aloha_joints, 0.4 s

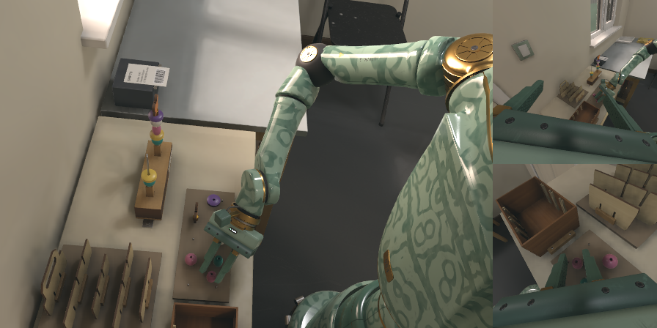R joints 66 33 -103 95 34 -23 -138, 475 -23 48, 38 63 -68, 86 -50 1, 29. L joints -2 63 47 137 -92 77 -52, 375 286 487, 63 -70 -34, -78 -53 -34, 110. Torso joints 337. Camera 497 376 953, -7 -61 -79, -99 -4 12
[-0.027, 1.103, 0.828, 2.391, -1.602, 1.343, -0.904, 1.00, 1.149, 0.579, -1.804, 1.661, 0.599, -0.408, -2.401, 0.26, 0.337]

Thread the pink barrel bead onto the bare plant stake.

[-0.027, 1.103, 0.828, 2.391, -1.602, 1.342, -0.904, 1.00, 1.103, 0.556, -1.801, 1.591, 0.552, -0.358, -2.413, 0.26, 0.337]
